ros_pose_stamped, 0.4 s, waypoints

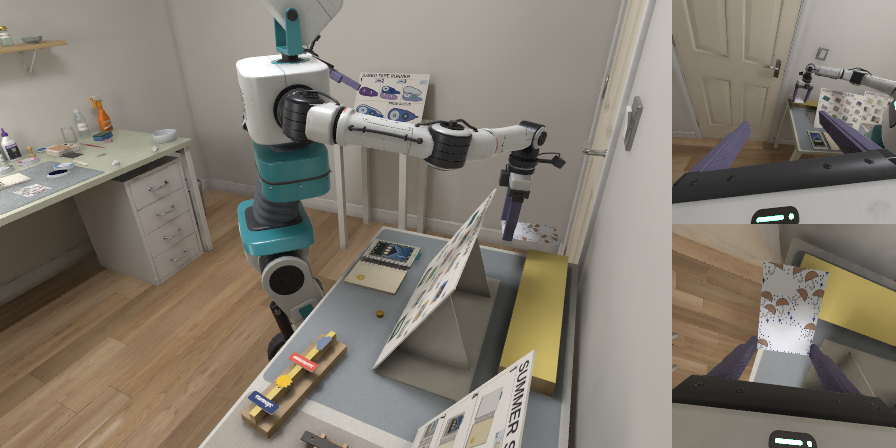R 573 -293 107, -6 3 -100, -53 -85 0, 96. L 314 314 416, 55 -76 -36, -66 -65 37, 128. Base. Camera -113 -1149 704, 20 85 -49, 96 -26 -6
right_pose: {position: {x: 0.5730, y: -0.2929, z: 0.1069}, orientation: {x: -0.960, y: 0.277, z: 0.034, w: 0.008}}
right_gripper: {position: 0.0961}
left_pose: {position: {x: 0.3139, y: 0.3144, z: 0.4162}, orientation: {x: 0.794, y: -0.219, z: 0.442, w: 0.356}}
left_gripper: {position: 0.1280}
base: {forward: 0.0000, left: 0.0000, turn_left: 0.000}

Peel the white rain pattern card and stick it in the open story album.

right_pose: {position: {x: 0.5334, y: -0.2062, z: 0.1131}, orientation: {x: -0.974, y: 0.221, z: 0.046, w: 0.009}}
right_gripper: {position: 0.0912}
left_pose: {position: {x: 0.3141, y: 0.3144, z: 0.4160}, orientation: {x: 0.793, y: -0.219, z: 0.442, w: 0.356}}
base: {forward: -0.0001, left: 0.0000, turn_left: 0.000}
